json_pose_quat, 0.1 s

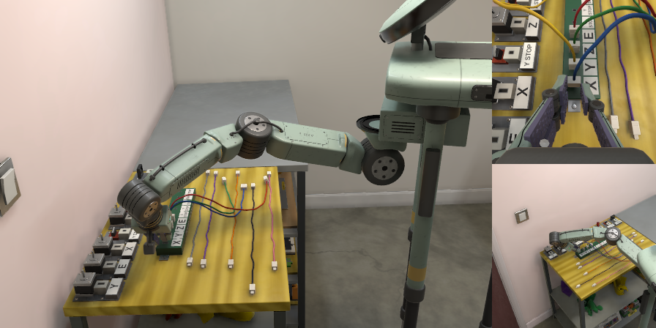R 732 327 64, 19 -61 -77, -95 -30 0, 19. Base. Camera 150 1279 754, 31 -85 -42, -95 -32 -5
{"arm": {"position": [0.732, 0.327, 0.064], "rotation": [0.200, 0.759, -0.555, 0.274], "gripper": 0.019}, "base": [0.000, 0.000, 0.000]}

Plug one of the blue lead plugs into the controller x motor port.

{"arm": {"position": [0.732, 0.326, 0.060], "gripper": 0.000}}
